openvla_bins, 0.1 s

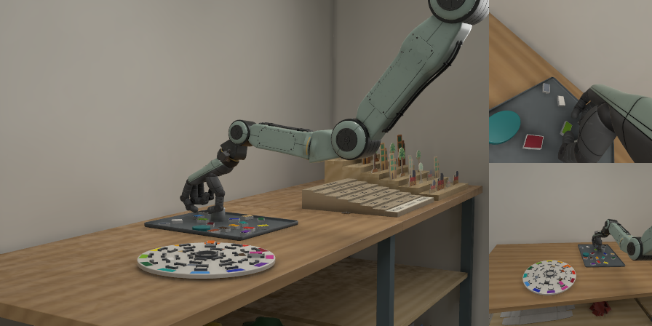R -117 144 1993, 1 100 9, -89 -3 45, 17, tips 22 31 129, 23 81 131, 8 53 90, -13 48 80. Base. Camera 364, 0 -100 -10

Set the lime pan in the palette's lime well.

128 128 129 128 128 128 38 128 128 128 128 128 128 128 128 128 128 128 128 128 128 128
